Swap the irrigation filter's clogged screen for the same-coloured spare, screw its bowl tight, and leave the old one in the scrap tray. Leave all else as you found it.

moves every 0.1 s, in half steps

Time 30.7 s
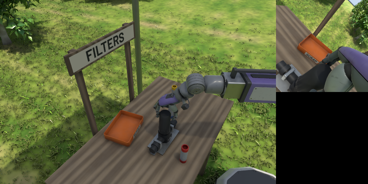C539 R522666411501600499409501541059t515511622i524584623m506585623r492531576l482532566e573616400

R501496502502632501500
R501496502502632501500l500500502
R501496502502630499500l500500501
R501496502501630498500l500500501
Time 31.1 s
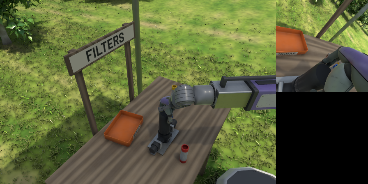C539 R522666411499600499479501598059t515511622i523584623m506585623r492532578l482532569e557616387

R500498500501630498500
R500498500501624498500t500501500i500501500m500498500l500500501
R500498500501586498500t500505500i500497500m500495500
R502496501499542498500t500508500i500493500m500491500
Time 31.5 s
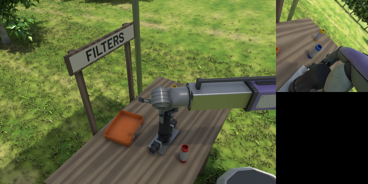C539 R521666411499600500547501588058t515511622i523584623m506584623r492532578l482532570e536616386

R502496501499512498500t500510500i500490500m500495500
Rt500502500i500501500m500498500
Rt501515497i499496500m500492498r500499497l501500498
Rt502527493i499489500m499485496r500499496l501499496
